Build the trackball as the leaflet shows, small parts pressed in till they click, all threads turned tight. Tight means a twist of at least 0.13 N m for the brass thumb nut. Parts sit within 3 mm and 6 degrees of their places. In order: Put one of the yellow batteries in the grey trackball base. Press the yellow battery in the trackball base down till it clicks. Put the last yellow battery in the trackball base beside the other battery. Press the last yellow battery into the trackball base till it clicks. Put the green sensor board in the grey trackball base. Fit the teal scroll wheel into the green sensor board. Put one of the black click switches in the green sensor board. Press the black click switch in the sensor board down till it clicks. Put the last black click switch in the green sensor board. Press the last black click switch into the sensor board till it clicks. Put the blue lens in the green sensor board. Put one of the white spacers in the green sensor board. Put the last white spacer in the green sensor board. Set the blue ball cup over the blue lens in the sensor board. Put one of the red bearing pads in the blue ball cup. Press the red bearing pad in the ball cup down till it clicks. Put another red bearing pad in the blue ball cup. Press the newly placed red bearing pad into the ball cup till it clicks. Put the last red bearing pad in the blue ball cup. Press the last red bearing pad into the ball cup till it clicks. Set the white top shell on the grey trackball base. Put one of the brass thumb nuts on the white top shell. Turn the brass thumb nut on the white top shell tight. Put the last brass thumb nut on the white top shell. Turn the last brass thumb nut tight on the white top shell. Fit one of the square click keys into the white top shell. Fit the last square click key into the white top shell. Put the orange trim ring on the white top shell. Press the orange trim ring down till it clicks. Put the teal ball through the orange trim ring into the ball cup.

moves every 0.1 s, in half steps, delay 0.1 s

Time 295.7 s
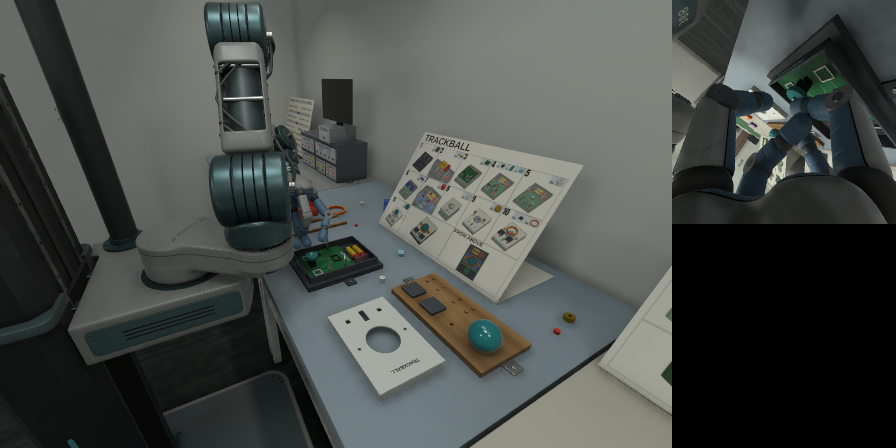C526 R482584403531571436590500544042t500470657i522500653m500530657r522500623e459485400

Ri484500491r502500492
Ri484500491r503500491
Ri484500490r503500491
Ri485500490r502500491
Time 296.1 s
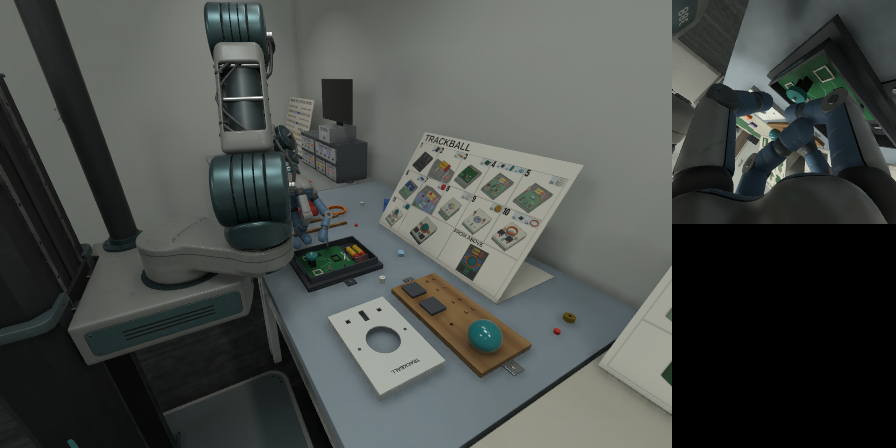C526 R482584403531571436590500544042t500470657i513500649m500530657r523500614e459485400

Ri485500490r501500492
Ri487500491r500500493
Ri488500491r499500493
Ri489500492
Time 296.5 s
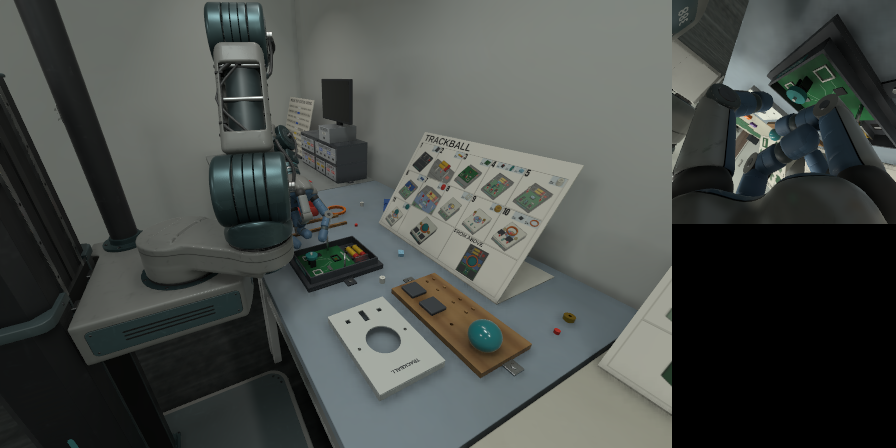C526 R482584403531571436590500544042t500470657i498500639m500530657r524500602e459485400

R501500498i490500492
Ri490500492
hold
hold
